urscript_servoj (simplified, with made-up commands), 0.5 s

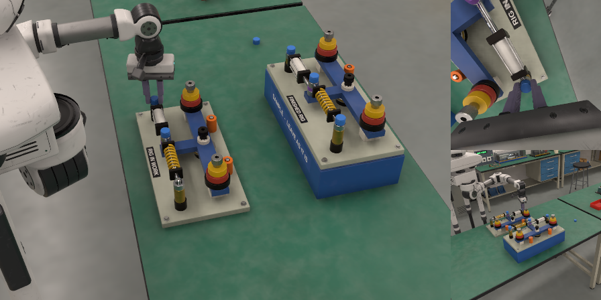R joints -101 94 87 115 85 91 106, 566 307 884, 0 0 -100, -87 49 0, 21. Torso joints 589. Base. Camera 118 -864 1837, 36 65 -67, 87 -49 -1
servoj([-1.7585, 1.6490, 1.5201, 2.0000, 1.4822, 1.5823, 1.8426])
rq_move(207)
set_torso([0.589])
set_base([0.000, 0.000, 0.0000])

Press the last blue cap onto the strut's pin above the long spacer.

servoj([-1.7590, 1.6591, 1.5050, 1.9976, 1.4665, 1.5912, 1.8446])
rq_move(176)
set_base([0.000, 0.000, 0.0001])
